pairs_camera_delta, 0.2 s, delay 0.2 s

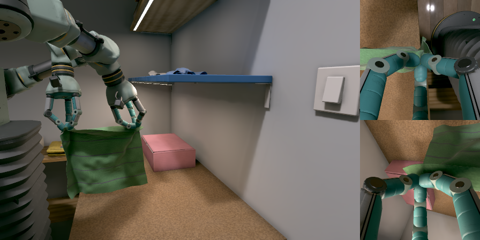R -144 13 727, 29 82 49, -91 7 41, 0, tips 0 -9 143, 6 3 142, -7 5 143. L -335 21 664, 9 99 -5, -73 3 -68, 1, tips 0 9 143, 8 -3 143, -7 -3 143. Base. Camera 385, 1 -99 -17

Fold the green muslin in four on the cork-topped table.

R: position x=+0 y=+2 z=+1 grip=+8 thumb thumb_x=+0 thumb_y=+15 thumb_z=-9 index index_x=-20 index_y=-10 index_z=-15 middle middle_x=+21 middle_y=-13 middle_z=-16 | L: position x=-1 y=+2 z=+1 rotation rx=+0.0 ry=+2.6 rz=+0.5 grip=+7 thumb thumb_x=+0 thumb_y=-15 thumb_z=-9 index index_x=-22 index_y=+11 index_z=-16 middle middle_x=+22 middle_y=+11 middle_z=-16 | base forward=+0 left=+0 turn_left=+0.0
